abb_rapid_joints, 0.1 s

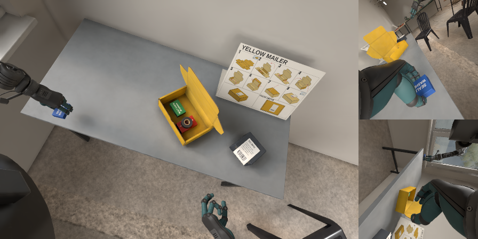R joints -3 40 20 101 105 -84 -140, 494 -372 187, 80 39 -47, -44 90 0, 35, tips 15 22 124, 24 72 125, 6 72 125, -10 40 66. L joints 19 116 -79 142 7 4 44, 216 327 70, 3 -4 -100, -61 79 -5, 44, tips 15 -16 124, 23 -75 125, 6 -75 126, -10 -42 56. Torso joints 309. Base. Camera 336 -186 913, 31 18 -93, 78 -62 14
T_ROB_R: MoveAbsJ [-2.6,40.5,20.4,100.6,105.4,-83.8,-139.5], vmax, fine, tool0;
T_ROB_R: g_MoveTo 35.1;
T_ROB_R: Set_thumb [15.0,21.6,124.3];
T_ROB_R: Set_index [24.1,71.6,125.2];
T_ROB_R: Set_middle [6.3,71.8,125.1];
T_ROB_R: Set_ring [-10.2,39.9,66.0];
T_ROB_L: MoveAbsJ [19.3,116.0,-79.2,141.8,6.6,4.3,43.9], vmax, fine, tool0;
T_ROB_L: g_MoveTo 44.1;
T_ROB_L: Set_thumb [15.5,-16.1,124.4];
T_ROB_L: Set_index [23.4,-75.3,125.3];
T_ROB_L: Set_middle [6.3,-75.0,125.6];
T_ROB_L: Set_ring [-10.4,-42.4,55.9];
Set_torso [308.7];
Set_base [0.0,0.0,0.0];

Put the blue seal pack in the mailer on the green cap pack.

T_ROB_R: MoveAbsJ [-2.2,40.6,20.2,100.3,105.4,-83.9,-139.6], vmax, fine, tool0;
T_ROB_R: g_MoveTo 34.9;
T_ROB_R: Set_thumb [15.7,21.7,123.8];
T_ROB_R: Set_index [24.2,71.3,125.5];
T_ROB_R: Set_ring [-10.2,39.9,66.1];
T_ROB_L: MoveAbsJ [10.8,112.4,-66.0,141.0,9.4,-0.6,48.2], vmax, fine, tool0;
T_ROB_L: g_MoveTo 29.3;
T_ROB_L: Set_thumb [16.1,-34.2,121.3];
T_ROB_L: Set_index [22.6,-66.4,123.7];
T_ROB_L: Set_middle [6.1,-65.1,123.2];
T_ROB_L: Set_ring [-10.4,-42.4,55.8];
Set_base [-0.1,-0.1,0.0];
